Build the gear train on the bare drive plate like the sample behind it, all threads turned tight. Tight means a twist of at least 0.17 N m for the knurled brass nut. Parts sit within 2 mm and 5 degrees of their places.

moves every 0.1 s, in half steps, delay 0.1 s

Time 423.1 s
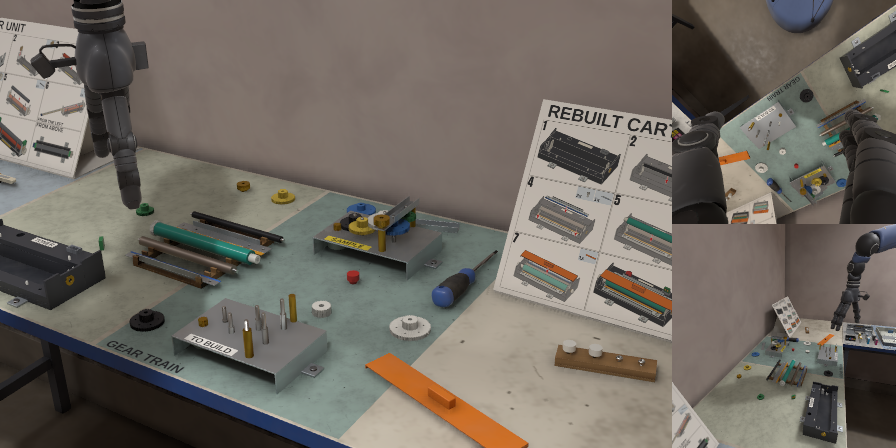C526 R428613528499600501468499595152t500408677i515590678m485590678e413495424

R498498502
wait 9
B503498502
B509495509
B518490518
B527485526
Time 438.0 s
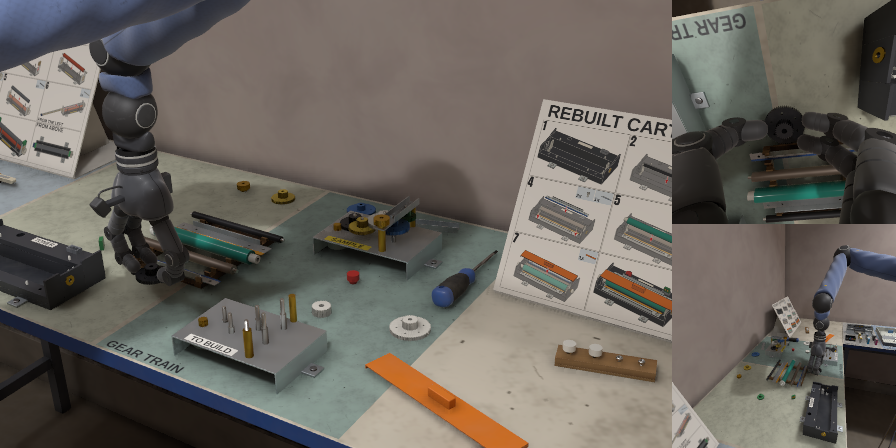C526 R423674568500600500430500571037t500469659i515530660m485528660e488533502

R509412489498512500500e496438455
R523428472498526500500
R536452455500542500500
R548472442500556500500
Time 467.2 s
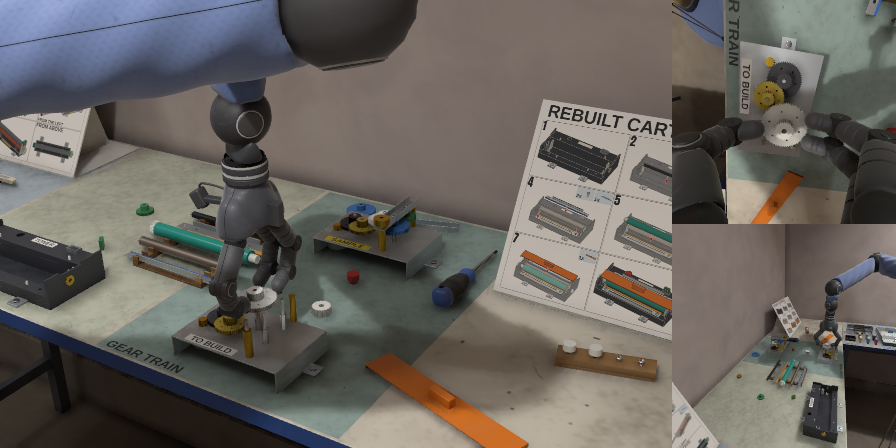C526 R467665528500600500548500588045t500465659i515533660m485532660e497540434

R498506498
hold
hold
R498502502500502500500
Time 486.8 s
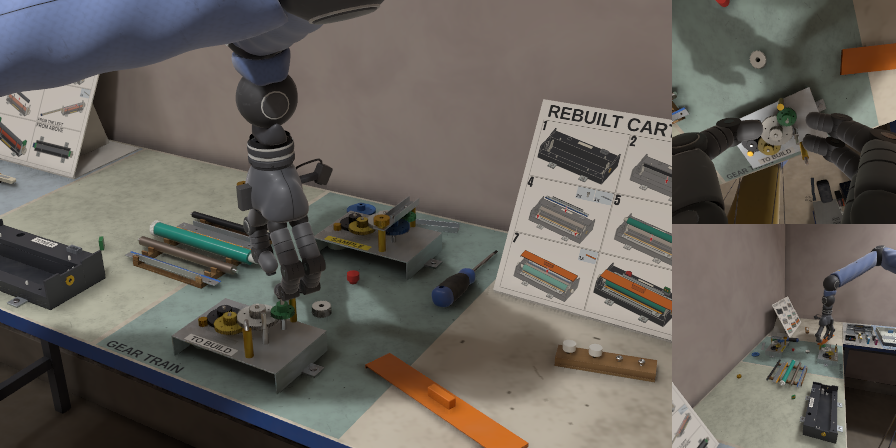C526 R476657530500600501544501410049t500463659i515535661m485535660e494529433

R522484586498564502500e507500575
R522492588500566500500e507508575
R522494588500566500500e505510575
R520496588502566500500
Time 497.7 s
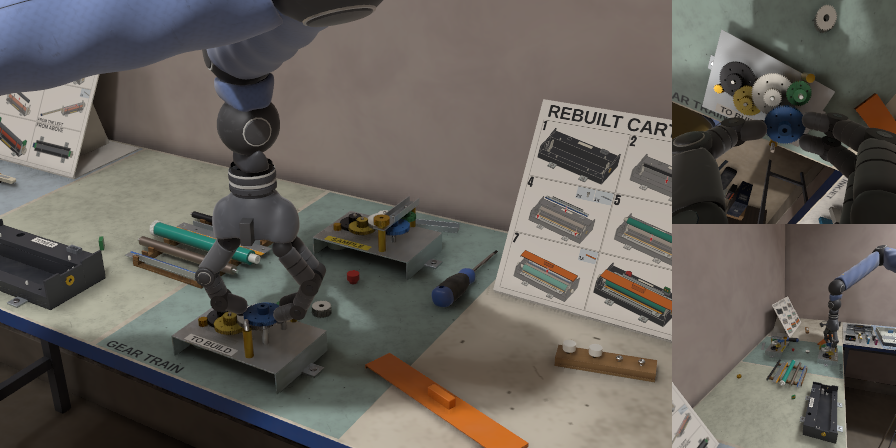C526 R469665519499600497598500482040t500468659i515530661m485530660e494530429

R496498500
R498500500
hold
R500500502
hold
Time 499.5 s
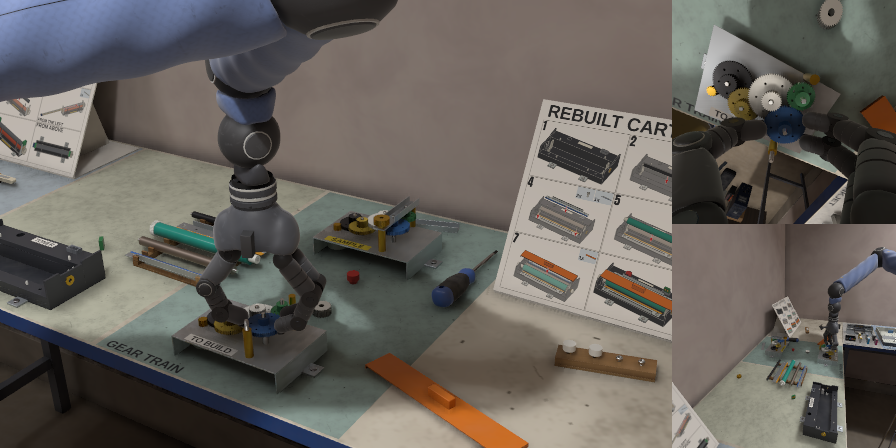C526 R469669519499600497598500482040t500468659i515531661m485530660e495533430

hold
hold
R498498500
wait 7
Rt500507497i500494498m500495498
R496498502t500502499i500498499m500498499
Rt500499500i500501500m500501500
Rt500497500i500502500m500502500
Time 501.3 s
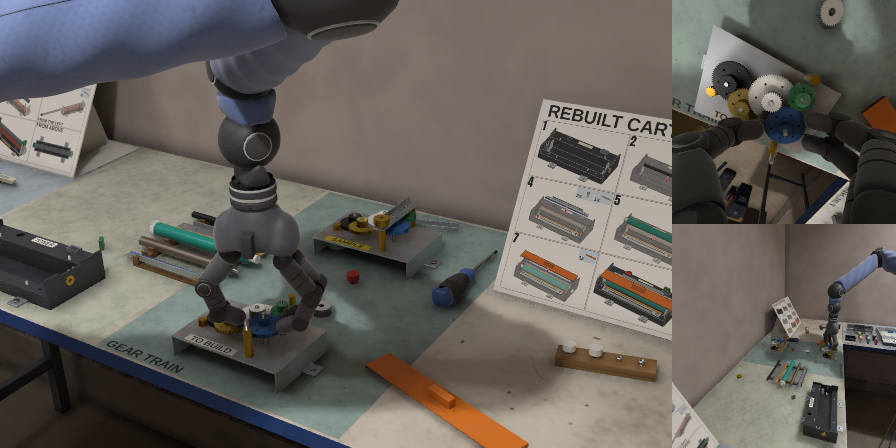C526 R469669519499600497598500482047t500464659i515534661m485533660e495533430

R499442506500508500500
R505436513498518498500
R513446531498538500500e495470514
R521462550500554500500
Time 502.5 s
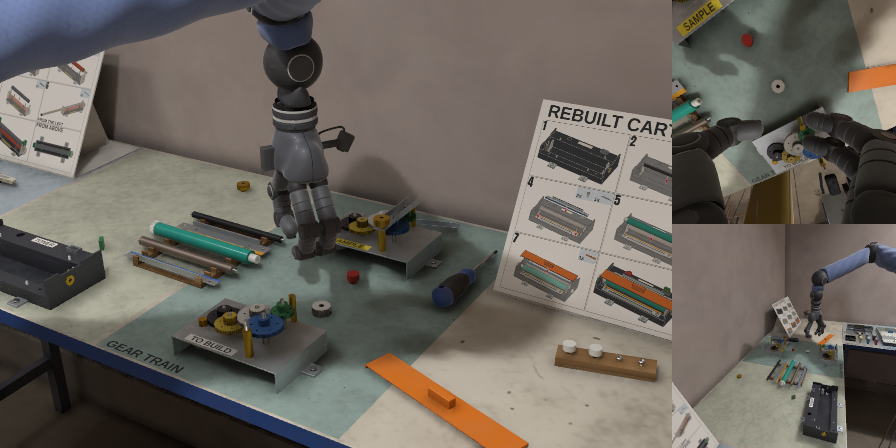C526 R482653544497600499540500408048t500464659i515535661m485534660e495527447

R528496561500566498500
R528496563502566496500e502512548
R528498563502566496500
R526496561500566498500
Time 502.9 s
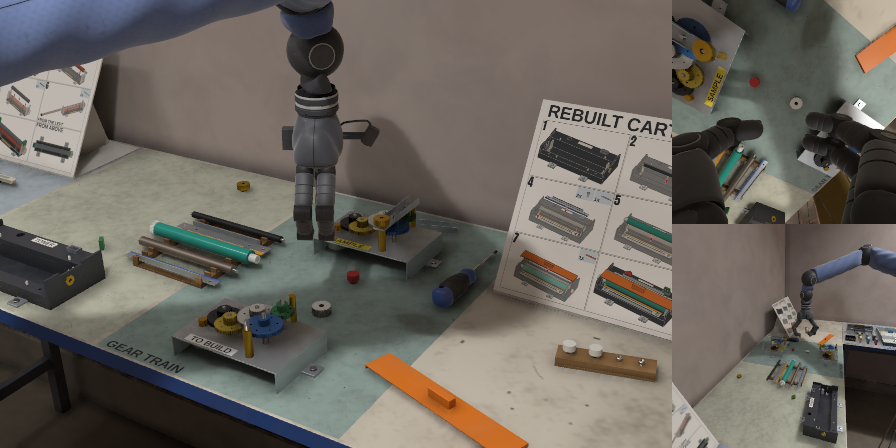C526 R490653559498600500484500401048t500464659i515535661m485534660e496530458

R528496561500566498500
R528498563500566498500
R528498563500566498500e492500560
R528496563500568496500e488488561
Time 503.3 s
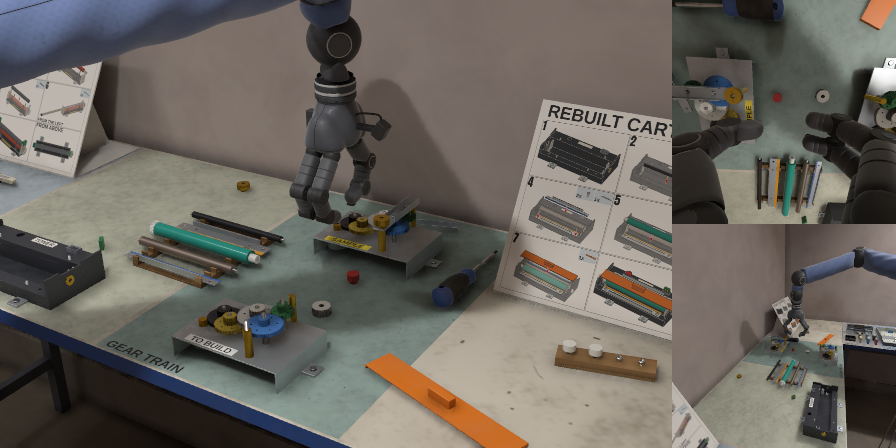C526 R497653573498600500438499421048t500464659i515535661m485534660e496534470

R526494563502566496500e491502557
R526498563502566498500e493518558
R528498561500566498500e490520561
R528498561500566498500e484506567
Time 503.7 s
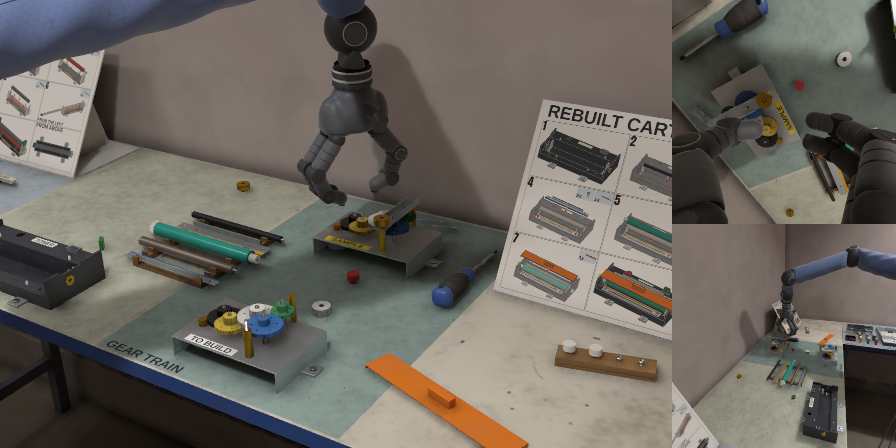C526 R503653585499600500410500456048t500464659i515535661m485534660e493533484

R528496563500566498500e482506567
R528494563500566498500e482518569
R526496561500562498500e477512570
R528498561500556498500e471504576
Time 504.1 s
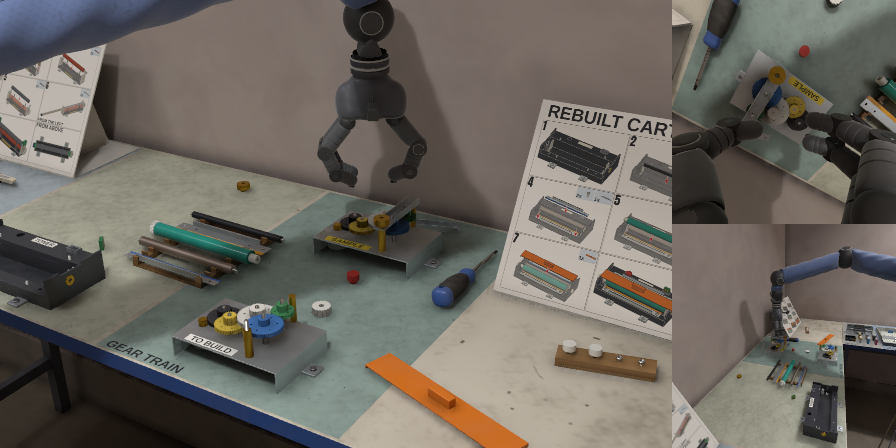C526 R510653600499600500401499512048t500464659i515535661m485534660e489535498

R532496569500538498500
R532502571500518498500
R530514567
R525526555
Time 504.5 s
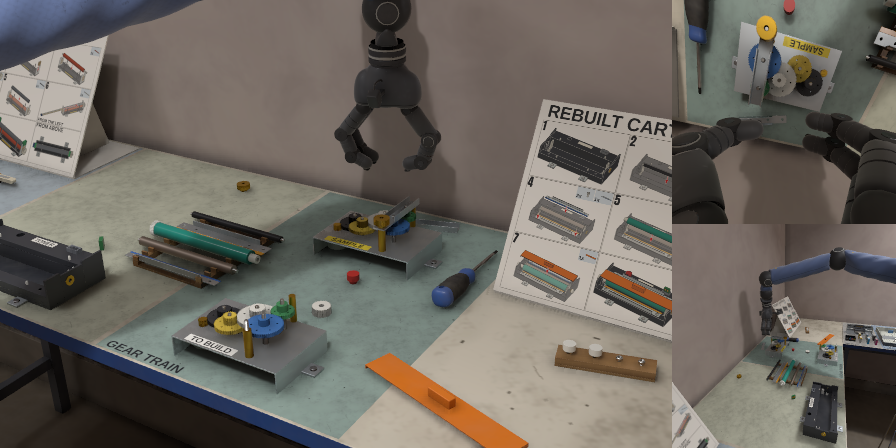C526 R518653615499600499409499541048t500464659i515535661m485534660e482537516

R515532536
R506532517
R502524504
R498514500
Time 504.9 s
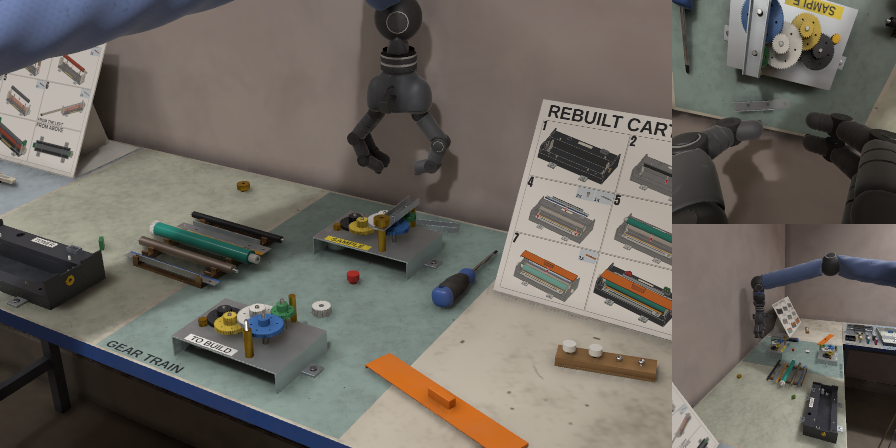C526 R522660623499600499409500541048t500464659i515535661m485534660e477544527

R496504500502500498500
R496500500
hold
hold
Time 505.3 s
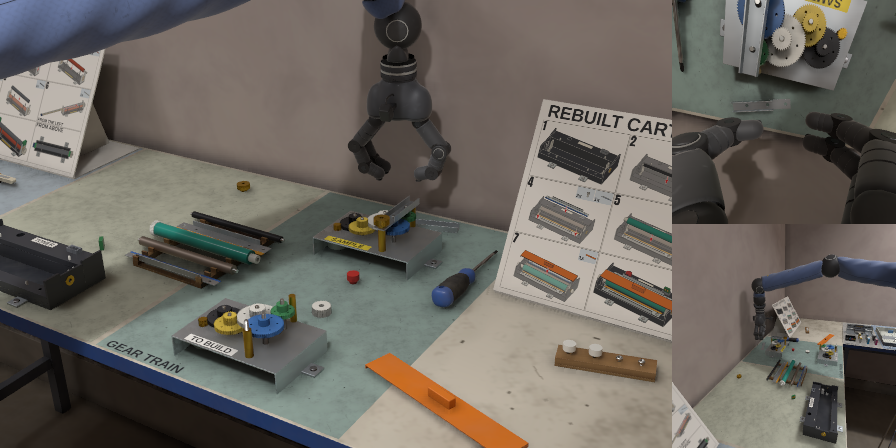C526 R522663623500600500409500541048t500464659i515535661m485534660e478546527

hold
R496504500t500499502i500504506m500505506
R496512500t500495511i500508516m500509516
R494520501t500490516
R494524501t500492513
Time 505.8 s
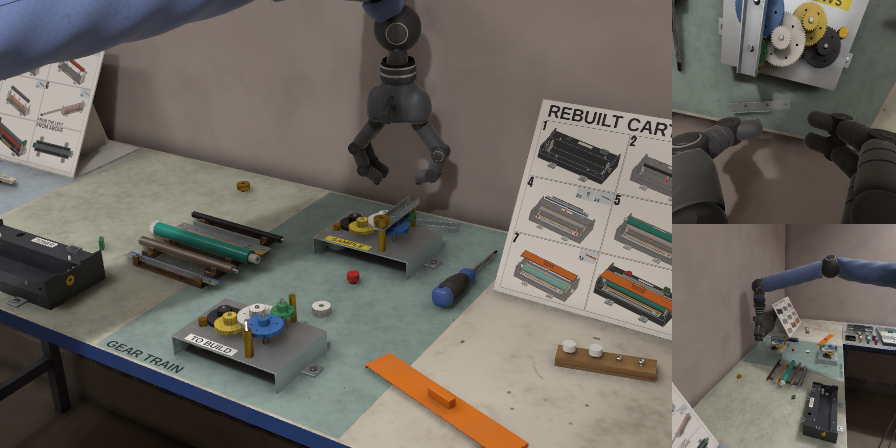C526 R522664623500600500409500541056t500462663i515540668m485540668e478547527

R496526500i500504504m500503504
R498526500t500498502
R496524500t500500499
R496522500t500499499
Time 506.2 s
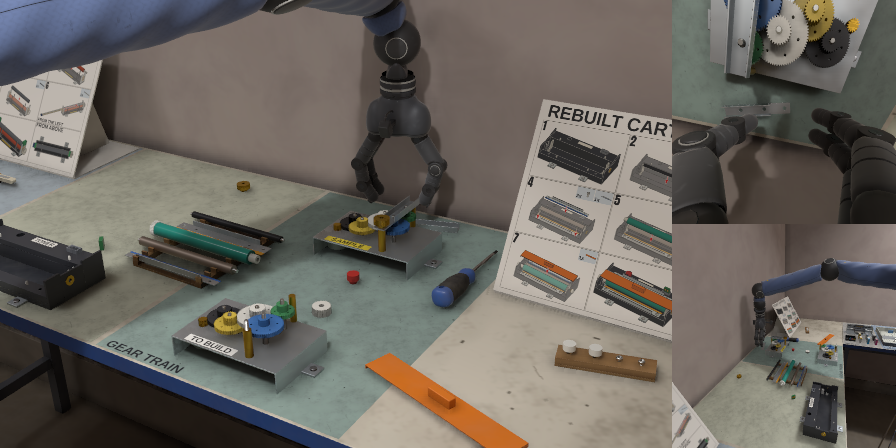C526 R522670624500600500409500541071t500453677i515546678m485546678e478551528

R498520500t500499500e490516517
R498516500e490516517
R498510500
R496510500
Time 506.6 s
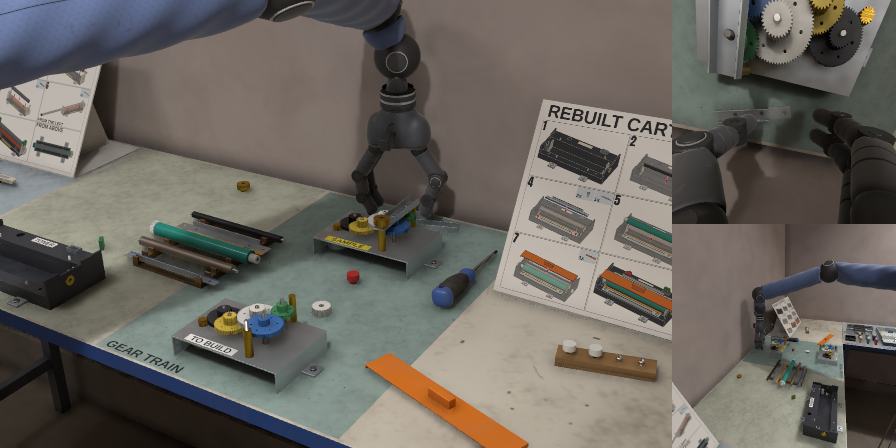C526 R522675624500600500409500541072t500452676i515547678m485547678e478553529

R496510500
R496504500
hold
hold
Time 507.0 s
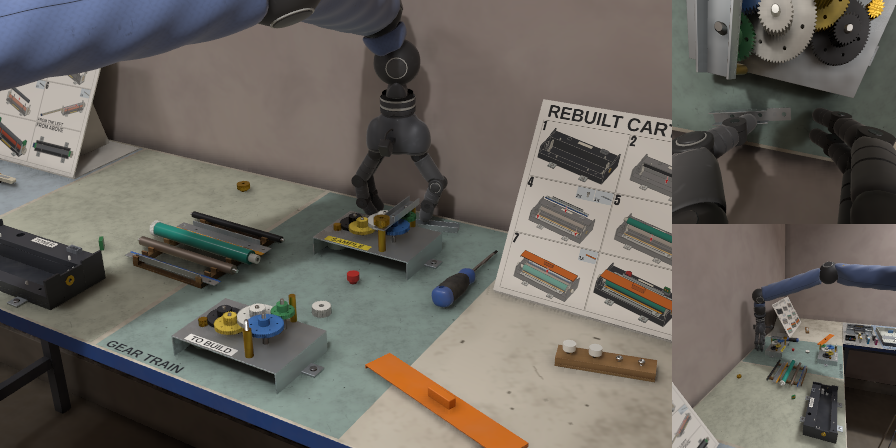C526 R522678624500600500409500541072t500452676i515547678m485547678e478555529

hold
R498498500
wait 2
R496500500
hold
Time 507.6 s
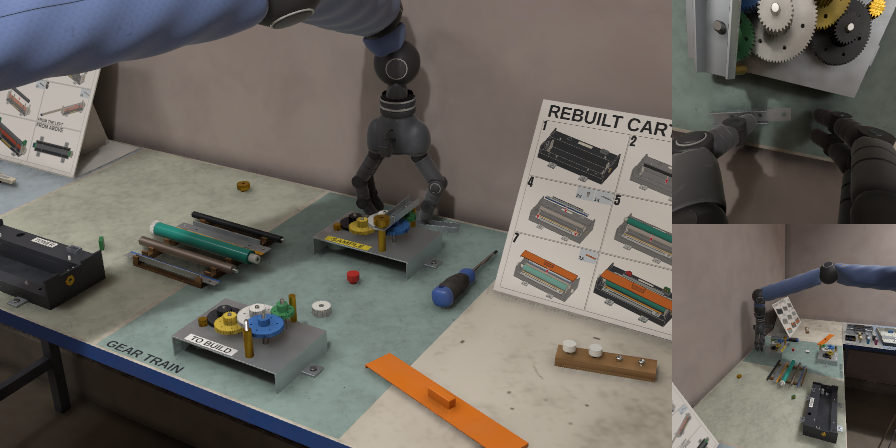C526 R522678624500600500409500541072t500452676i515547678m485547678e478555529

R496500500
R498500500
R498502500
hold
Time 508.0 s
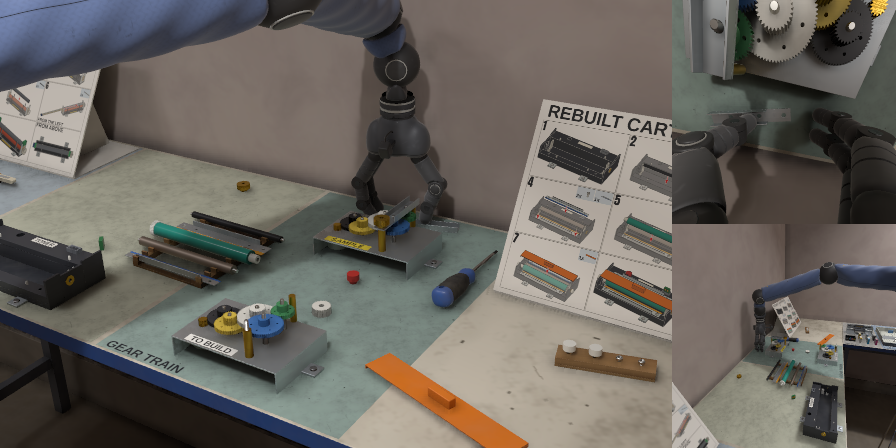C526 R522679624500600500409500541072t500452676i515547678m485547678e478555529

R496500500
R496496500
hold
hold
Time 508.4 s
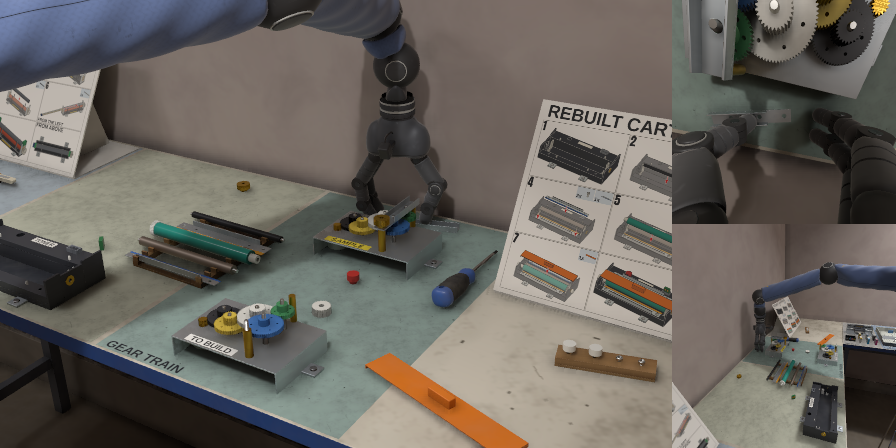C526 R522679624500600500409500541072t500452676i515547678m485547678e478556529

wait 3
R496498502
R490498503
R483500506
R479500510t500500501
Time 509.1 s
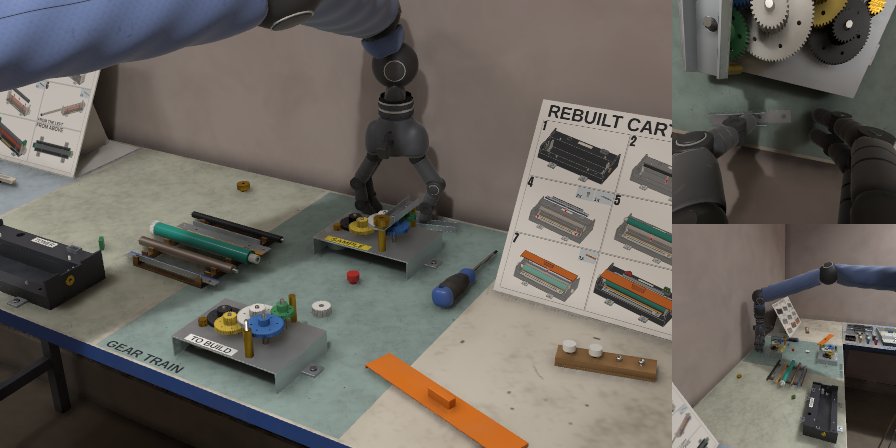C526 R521679624500600500409500541073t500452676i515547678m485547678e478556529

R475498514
R470498519
R468500521t500502500
R464500521
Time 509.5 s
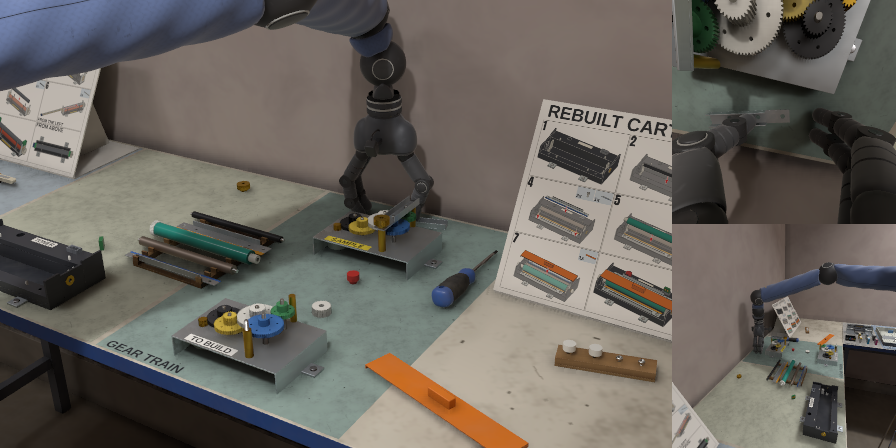C526 R517679627500600500409500541073t500451677i515547678m485547678e476556531

R464498521
R462498521
R460500516
R459500512
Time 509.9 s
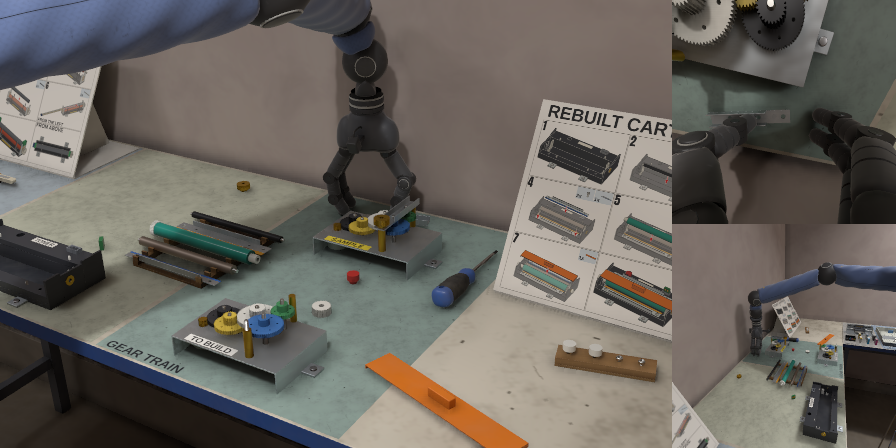C526 R508679632500600500409501541073t500452677i515547678m485547678e474556534

R457498510t500502499
R457498508
R457500506
R457498504
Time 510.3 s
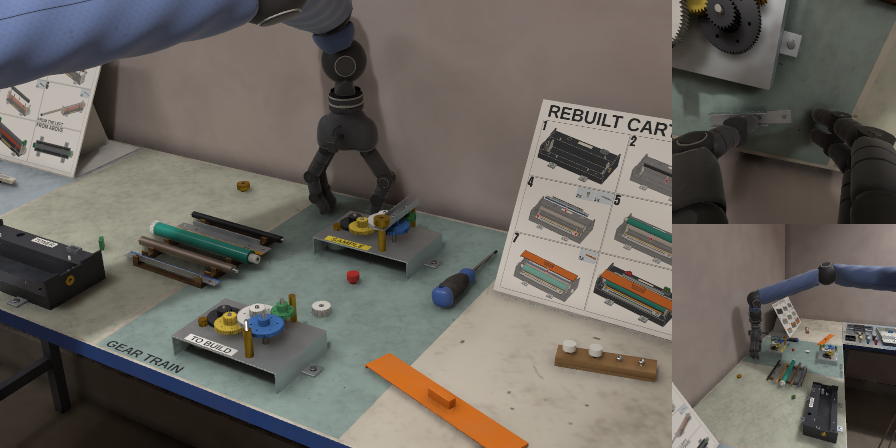C526 R500679634501600500409501541071t500453676i515547678m485547678e474556535

R455498504t500500501
R457498506
R457498506
R457500504
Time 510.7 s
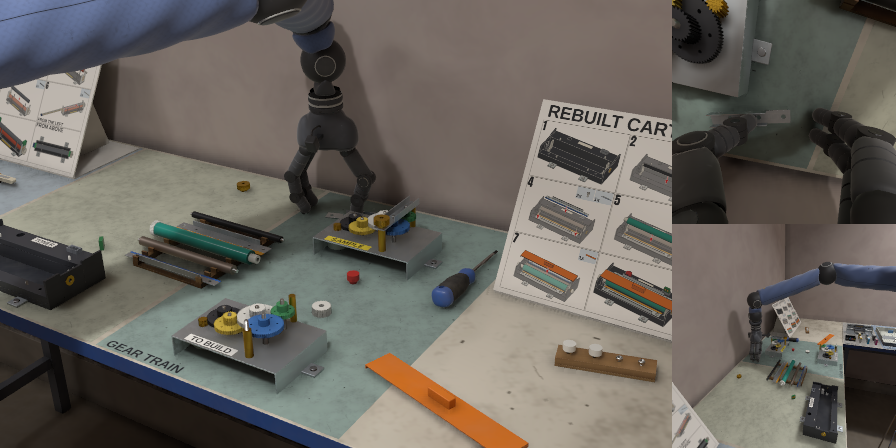C526 R492679636501600500409501541072t500452677i515547678m485547678e474555534

R457500504
R459500504t500500499
R461500504
R467500505
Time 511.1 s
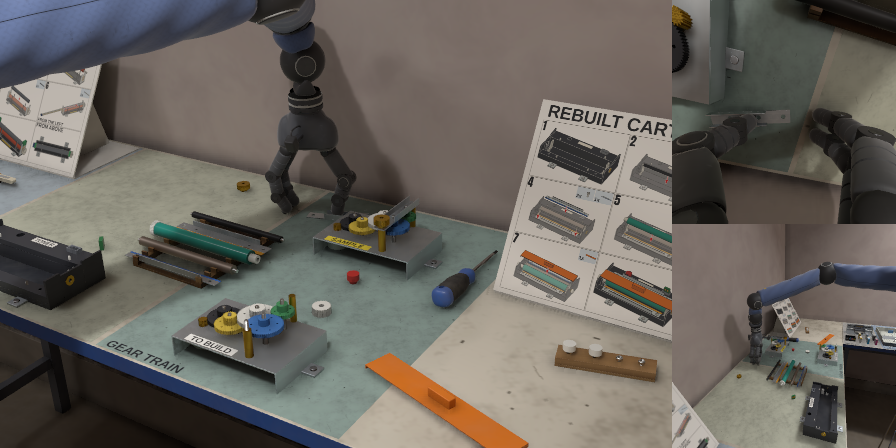C526 R483679637501600500409501541073t500452676i515547678m485547678e474555535

R472498503
R478498502
R486500501
R492500501
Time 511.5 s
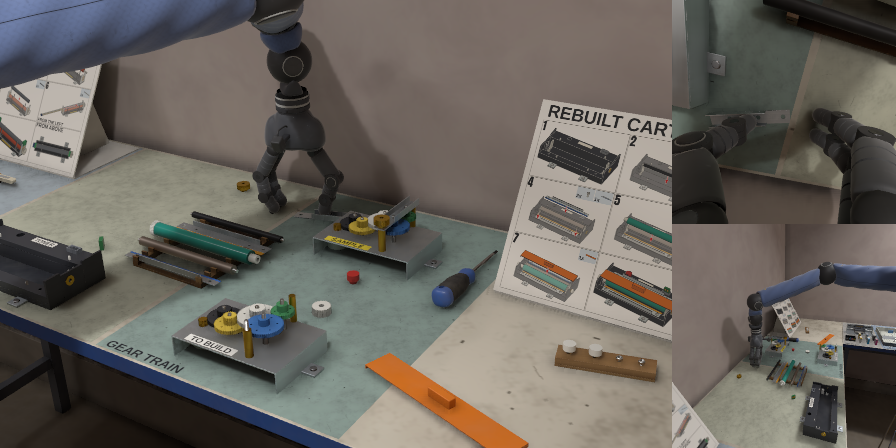C526 R477679637501600500409501541073t500452676i515547678m485547678e473555535

Rt500501501
hold
R498498500
hold
R498496500500500500500t500505493i500494492m500494491
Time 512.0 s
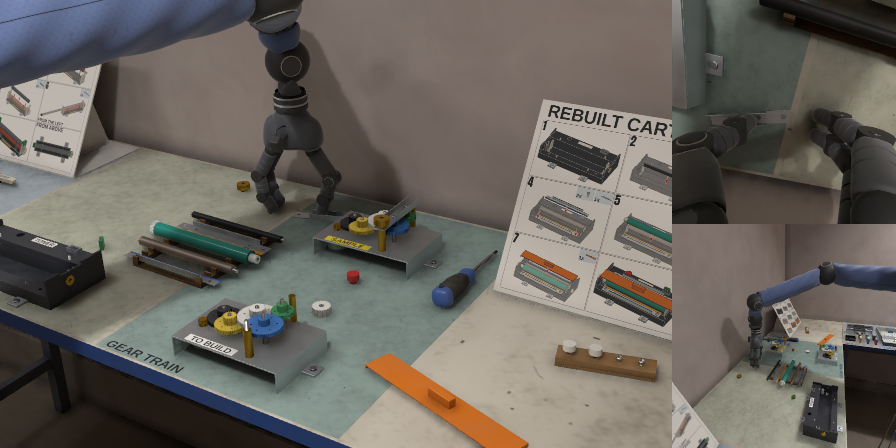C526 R477679638501600500409501541072t500452677i515547678m485547678e473555536

R498494500t500510487i500488482m500488482
R498488500t500511483i500489483m500489484
R498476500t500510488i500490490m500490491
R500466498500504500500t500506494i500491497m500491497
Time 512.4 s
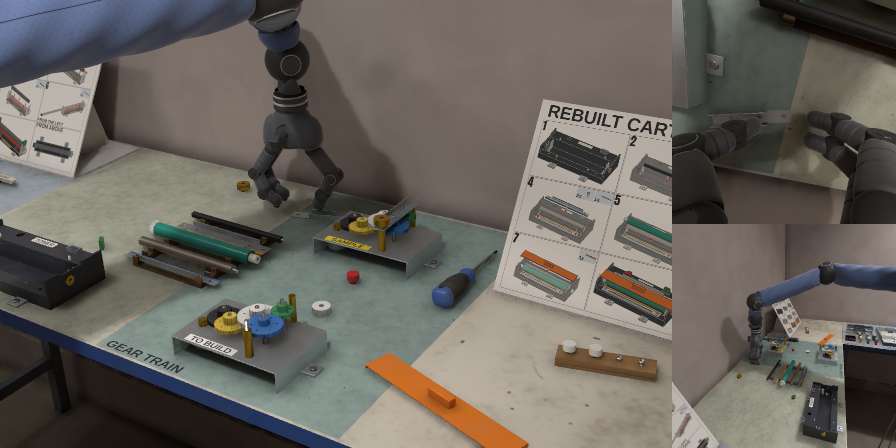C526 R477679638501600499409501541053t500460667i515536666m485536665e473555536

R506462497500512502500i500495500m500495500
R513466493502526502500t500503500i500496500m500496500e505490492
R521476490502544500500t500495504i500499500m500499500e503482494
R525486488500558500500t500501500i500496499m500496499e502496496
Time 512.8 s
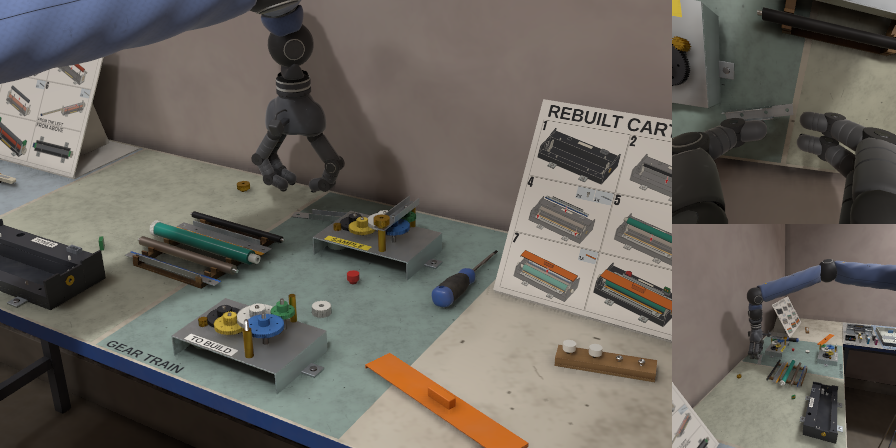C526 R479671637500600500414500550036t500469658i515527660m485527660e475551533

R525492488500562500500t500502499i500499500m500499500e505506494
R523498488500564500500t500506497i500498499m500498499e502500496
R521500490500564500500t500501499i500500501m500501500e502508498
R515500491500564500500t500503500i500498500m500499500e504524498
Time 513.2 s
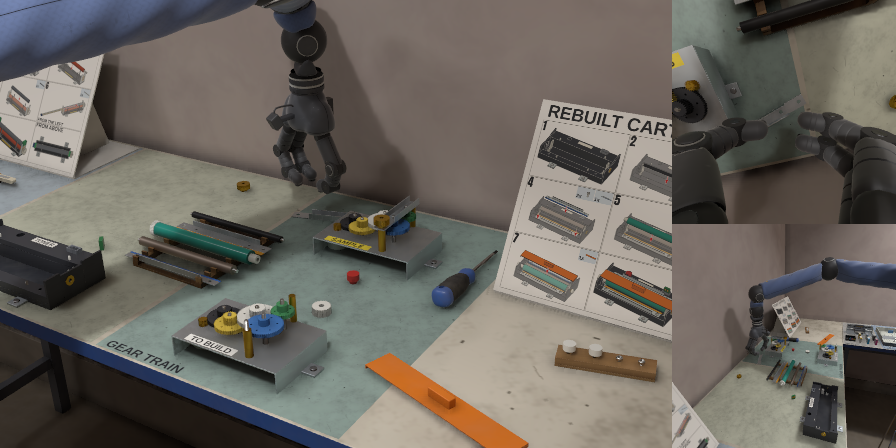C526 R485670634500600500445500583032t500470658i515525660m485525660e476549531

R511504493500564500500t500500501i500501501m500501501e502512498
R511506495500564500500t500502501i500501500e498504504
R506506497500564500500e500514502
R502506498500560500500t500501500
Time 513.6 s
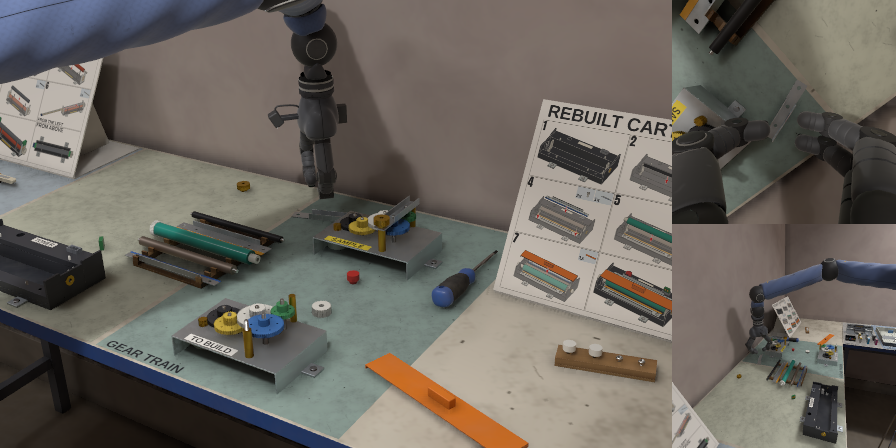C526 R488671633499600500491500600031t500472659i515525660m485525660e477550530

R500504500500552500500e498506504
R498502500500538498500
R496498500500520498500
hold
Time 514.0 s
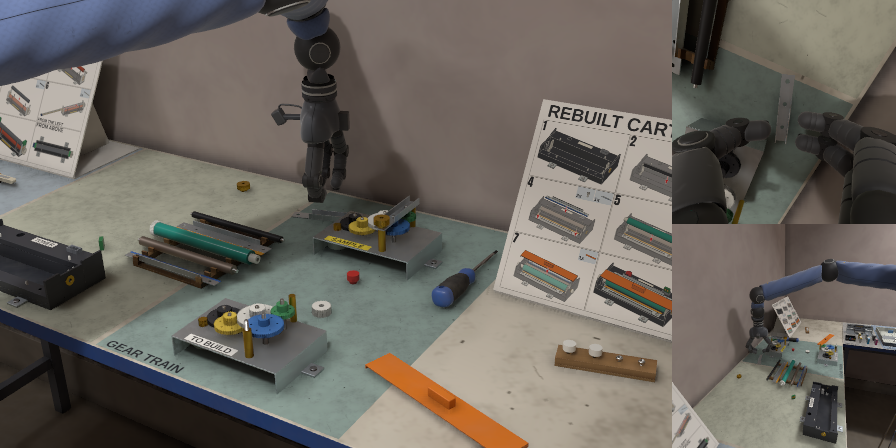C526 R489672632500600500529500596030t500473659i515525660m485525660e477552530

hold
R498498500
hold
hold
R498518500
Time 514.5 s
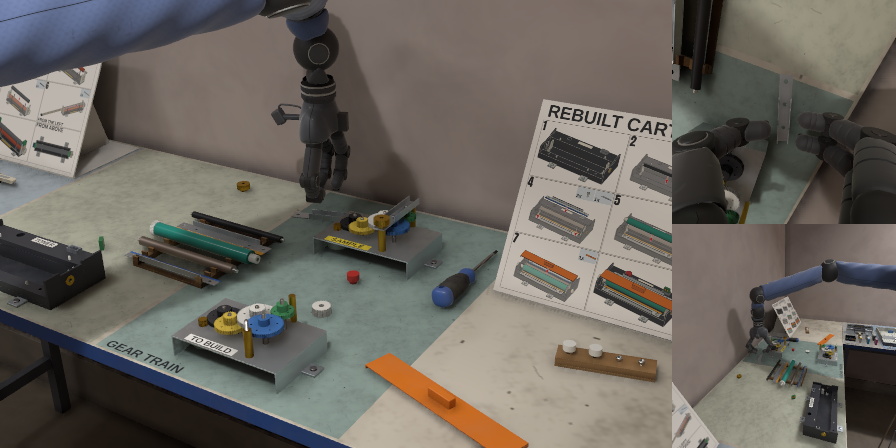C526 R489673632500600500532500595030t500473659i515525660m485525660e477552529

R496538500500498500500e495528512
R496550500e497532510
R496546500e495530512
R496534500e497526510
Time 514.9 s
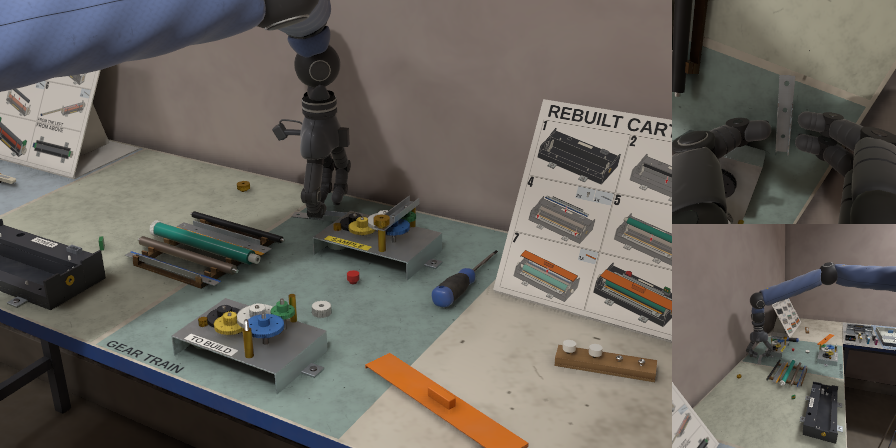C526 R489681632500600500531500595030t500473659i515526660m485525660e477556530

R496516500e495518508
R498506500e497514506
hold
hold
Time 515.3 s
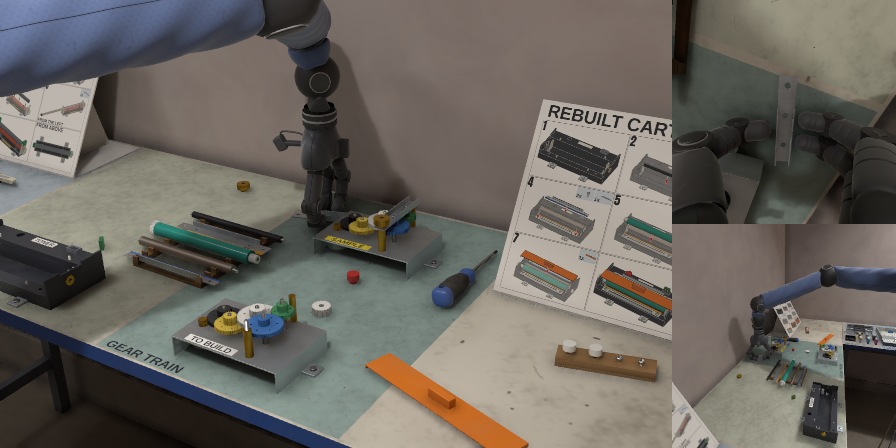C526 R489685632500600500531500595030t500473658i515525660m485525660e477559531

Rt500505500i500495500m500495500
hold
Rm500495500
R496500500t500503500i500496500m500495500
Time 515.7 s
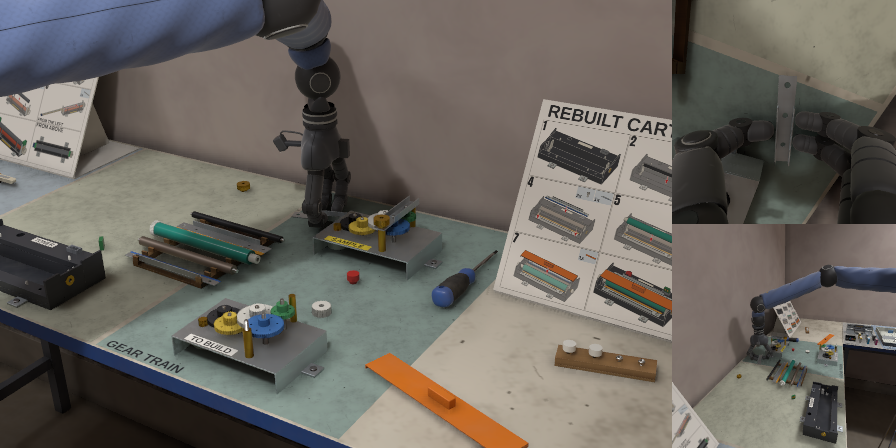C526 R489685632500600500531500595023t500476658i515522660m485522660e477559531

Ri500496500m500495500
Rt500503500i500496500m500495500
Rt500500499i500499500m500499500
Rt500505497i500497498m500496498
R496498500t500509495i500493496m500493496
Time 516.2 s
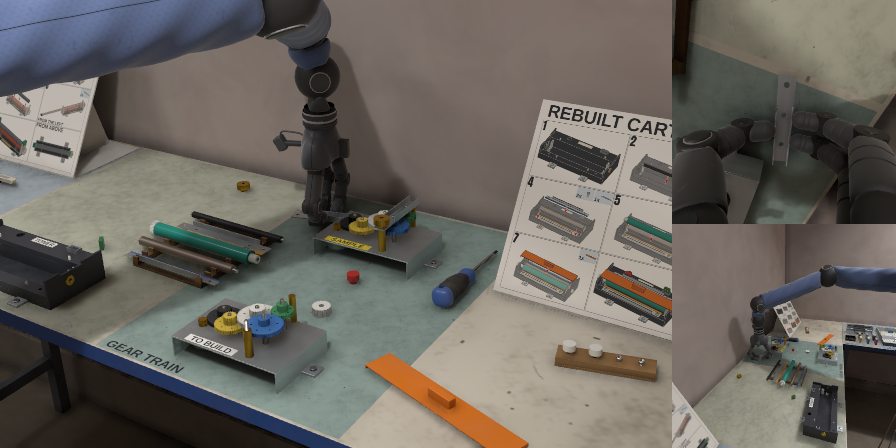C526 R489685632500600500531500595017t500478658i515518660m485517660e477559531

R496498500t500510495i500492496m500492496
R498498500t500511495i500491496m500491496
Ri500491497
hold
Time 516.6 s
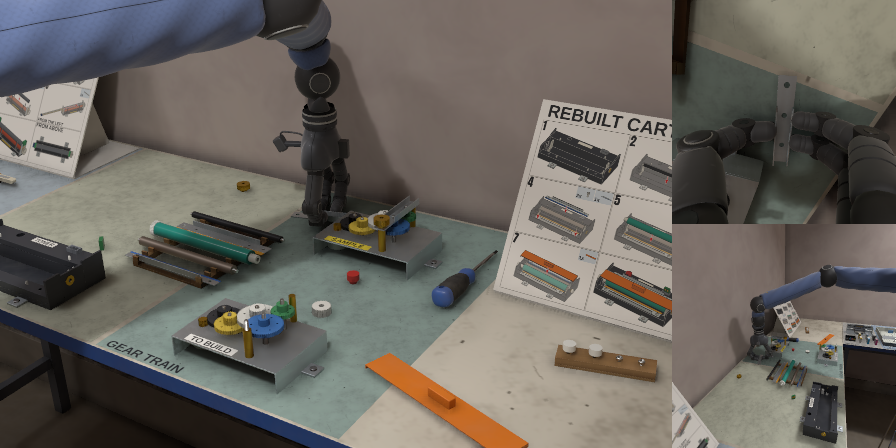C526 R489685632500600500531500595015t500480657i515517659m485517659e477559531

hold
R498480500
R498460500
R496436500
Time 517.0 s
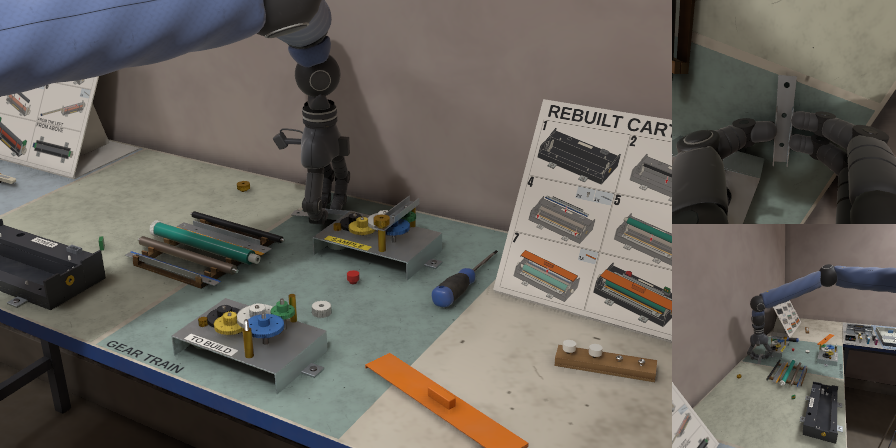C526 R489683632500600500531500595014t500480657i515517660m485517659e477558531

R494420497
R498404498e496446498
R499400492e492424495
R493412465500496500500e505420470
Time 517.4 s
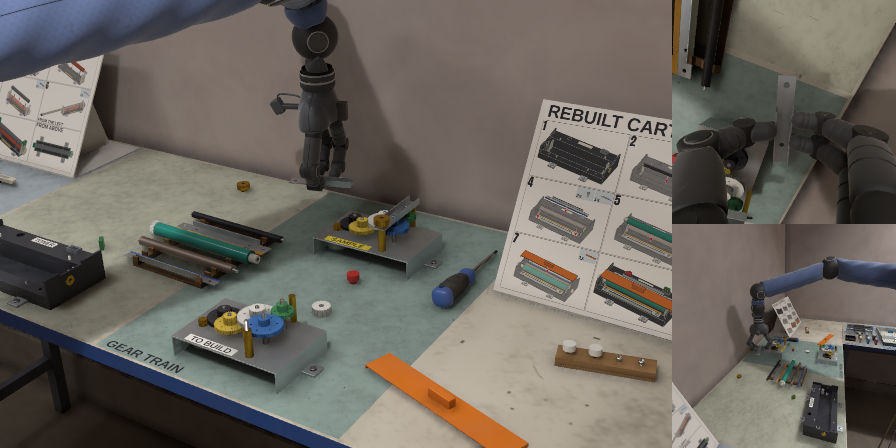C526 R489665632500600501531500595014t500480657i515517660m485517659e478548528

R486432432498492500500e522438442
R484462408498482500500e534460421
R483484398498472502500e536472413
R482496394498466502500
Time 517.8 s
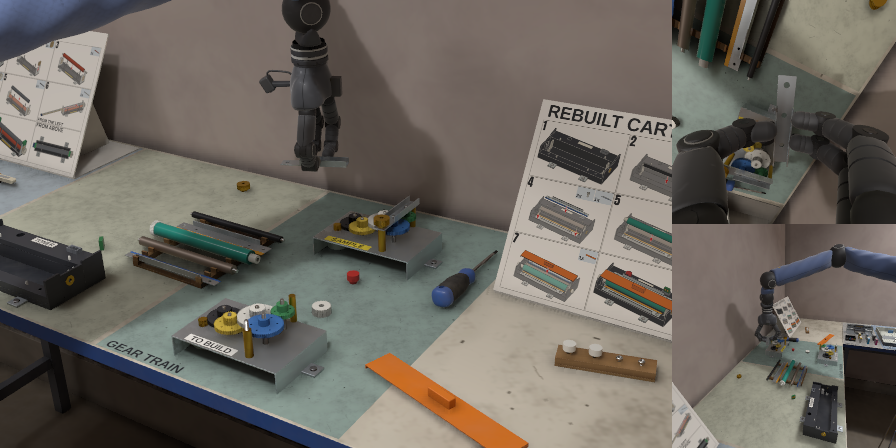C526 R487653617501600501521499598014t500480657i515517660m485517659e482533515

R480500396498464502500
R480500394498466502500
R480500392498466502500e524486410
R482498392498464502500e520484412
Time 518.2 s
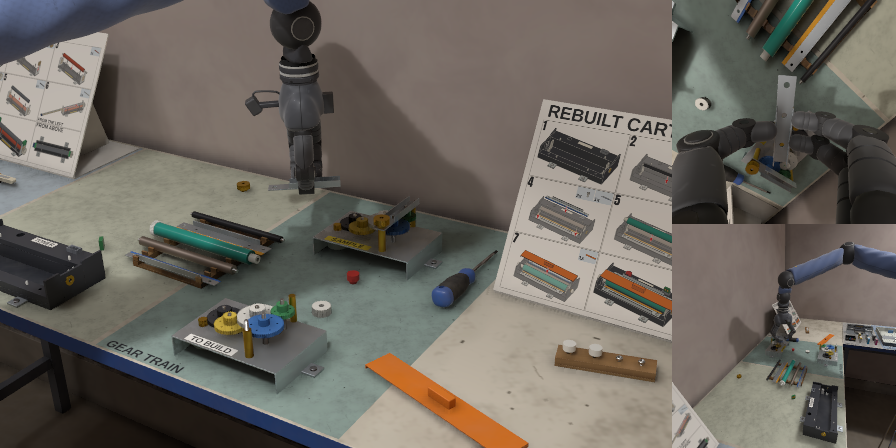C526 R483653593501600501495499600014t500480657i515517660m485517659e489528494

R480498396498466502500e518490413
R480500396498466502500e514490411
R482498396498466502500
R482498394498466500500e515514401
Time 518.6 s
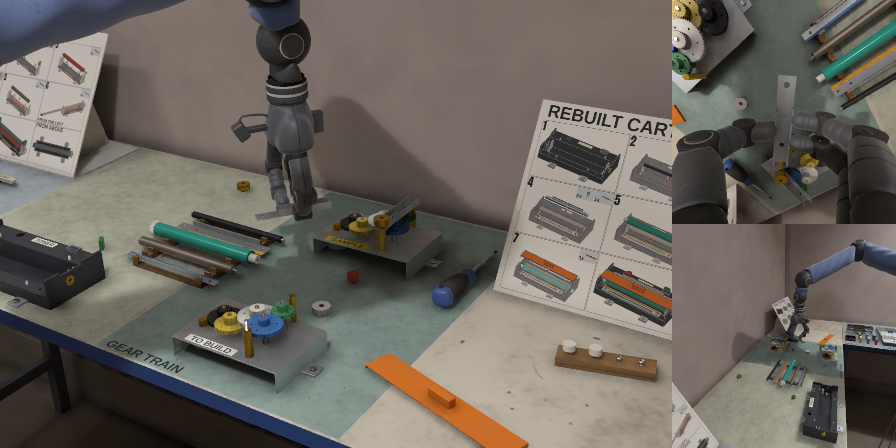C526 R479653573500600501472499596014t500480657i515517660m485517659e493524474

R482498396498466500500e513518399
R482500394498464502500t500510496i500491495e505508402
R481498398498466502500e499502403
R479498400498466500500e497504403
